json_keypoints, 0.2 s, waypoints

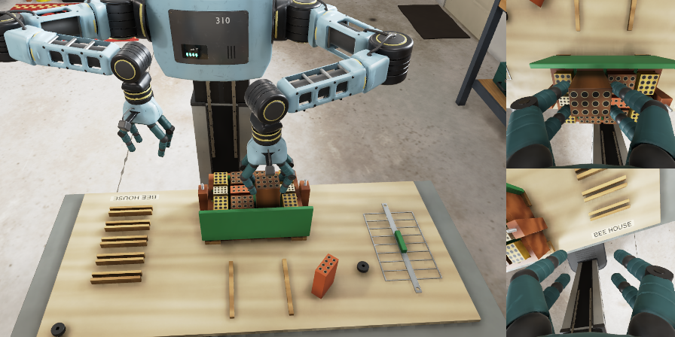R 340 -136 1043, 0 1 -100, -22 -98 -1, 59, tips 19 -38 131, 19 38 131, -19 37 131, -19 -37 131. L 446 151 1025, -2 3 -100, 7 -100 -3, 50, tips 19 32 131, 19 -34 131, -19 -33 131, -19 33 131. Base. Camera 1120 138 1681, -74 -2 -67, -3 100 0
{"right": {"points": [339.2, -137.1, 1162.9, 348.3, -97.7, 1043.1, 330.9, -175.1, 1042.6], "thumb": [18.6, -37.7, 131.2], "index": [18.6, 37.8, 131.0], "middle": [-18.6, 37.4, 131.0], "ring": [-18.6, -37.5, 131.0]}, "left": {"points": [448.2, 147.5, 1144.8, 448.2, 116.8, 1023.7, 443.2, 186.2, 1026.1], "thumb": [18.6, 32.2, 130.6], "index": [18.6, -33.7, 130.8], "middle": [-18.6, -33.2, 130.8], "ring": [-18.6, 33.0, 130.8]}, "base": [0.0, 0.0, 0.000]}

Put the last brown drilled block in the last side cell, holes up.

{"right": {"points": [339.1, -136.6, 1162.9, 348.3, -97.1, 1043.2, 330.8, -175.0, 1042.7], "thumb": [18.6, -37.3, 131.3], "index": [18.6, 38.1, 131.0], "middle": [-18.6, 37.7, 131.0], "ring": [-18.6, -37.8, 131.0]}, "left": {"points": [438.6, 155.1, 1135.4, 442.7, 128.0, 1015.4, 438.7, 182.4, 1015.4], "thumb": [18.6, 26.6, 129.7], "index": [18.6, -25.5, 129.8], "middle": [-18.6, -26.2, 129.8], "ring": [-18.6, 27.0, 129.8]}, "base": [0.0, 0.1, 0.000]}
